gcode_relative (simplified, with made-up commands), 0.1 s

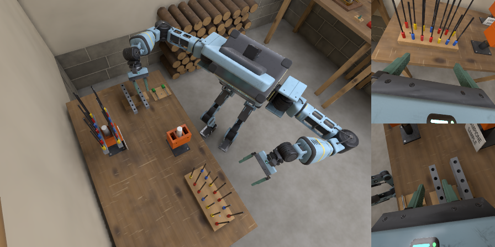R 498 -417 896, 29 54 -79, 89 -47 0, 45. L 514 312 894, 72 -38 -57, -47 -88 0, 110. Base. Camera 948 182 1876, -40 -25 -88, -63 78 7

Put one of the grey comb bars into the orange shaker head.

T1 G91 G1 X-3.7 Y-18.4 Z-5.5 A-0.2 B0.0 C1.5 S44.5
